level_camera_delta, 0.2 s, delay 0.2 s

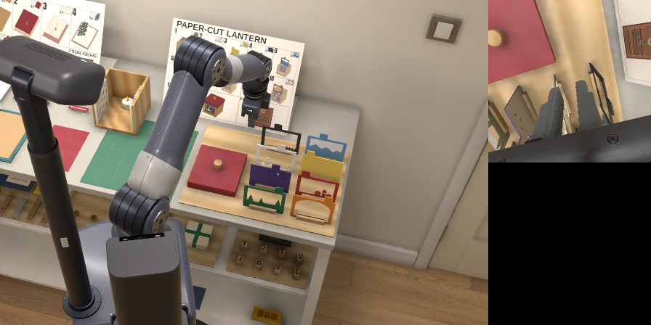R 101 1414 1397, 2 100 8, 23 -9 97, 17. Base. Camera 1583, 4 75 66, 100 -5 0

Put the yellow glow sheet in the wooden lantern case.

R592501467493500500500 B500500500
